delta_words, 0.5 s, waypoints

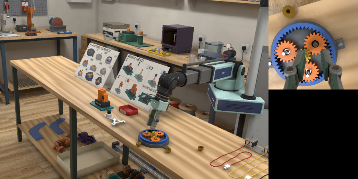R 119 630 1338, -29 95 -14, -42 0 91, 27. Base. Camera 707, 2 32 95, 100 -5 0

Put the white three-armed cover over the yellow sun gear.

R left 107 up 1 away 97 cw 43 tipleft 1 open 9 B500500500
